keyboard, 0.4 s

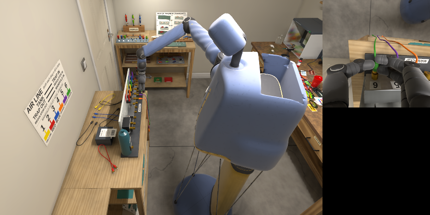R -176 1159 1444, -5 99 -9, 5 -9 -100, 2, tips 0 -15 159, 15 6 159, -15 12 161. Base. Camera 2076, 0 69 73, 100 0 0

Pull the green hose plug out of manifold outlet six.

> d4 i2 l1 x1
